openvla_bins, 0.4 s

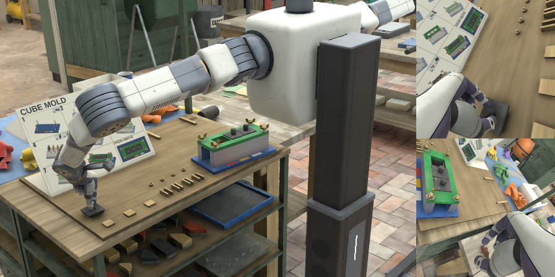R 311 -191 1995, 4 91 41, -99 -1 12, 11, tips 15 29 125, 15 66 126, 7 44 74, -10 40 66, -21 39 60. L -344 194 1586, 4 91 40, -2 40 -91, 5, tips 15 -31 124, 17 -59 126, 7 -44 68, -10 -40 60, -21 -40 55. Base. Camera 861, -4 -91 -41

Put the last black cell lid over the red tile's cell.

128 128 128 128 128 128 29 128 128 128 128 128 128 128 128 128 128 128 128 128 128 128 179 84 155 128 133 130 0 128 128 128 128 128 128 128 128 126 128 127 126 128 127 126 128 128 128
